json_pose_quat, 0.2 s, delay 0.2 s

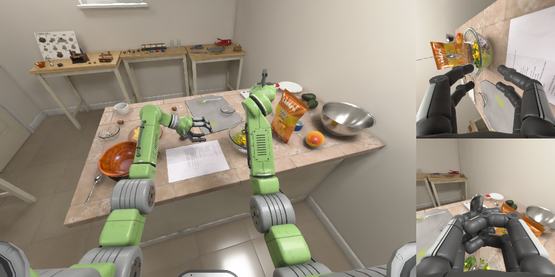R 747 -246 331, 90 -39 -20, -37 -92 14, 0, tips 19 16 125, 18 -15 93, -18 -21 97, -18 9 125. L 659 11 149, 18 -83 -53, -11 52 -85, 42, tips 19 29 147, 18 -29 147, -18 -29 147, -18 29 147. Base. Head 0 45. Camera 117 0 650, 71 0 -71, 0 -100 0
{"right": {"position": [0.747, -0.246, 0.331], "rotation": [0.175, 0.769, -0.102, 0.607], "gripper": 0.000, "thumb": [0.019, 0.016, 0.125], "index": [0.018, -0.015, 0.093], "middle": [-0.018, -0.021, 0.097], "ring": [-0.018, 0.009, 0.125]}, "left": {"position": [0.659, 0.011, 0.149], "rotation": [0.051, -0.092, 0.870, -0.481], "gripper": 0.042, "thumb": [0.019, 0.029, 0.147], "index": [0.018, -0.029, 0.147], "middle": [-0.018, -0.029, 0.147], "ring": [-0.018, 0.029, 0.147]}, "base": [0.000, 0.000, 0.000], "head": [0.000, 0.780]}

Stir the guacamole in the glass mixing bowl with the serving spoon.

{"right": {"position": [0.764, -0.270, 0.318], "rotation": [0.224, 0.755, -0.177, 0.590], "thumb": [0.018, 0.029, 0.111], "index": [0.018, -0.023, 0.092], "middle": [-0.018, -0.022, 0.098], "ring": [-0.018, 0.019, 0.117]}, "left": {"thumb": [0.019, 0.028, 0.147], "ring": [-0.018, 0.028, 0.147]}}
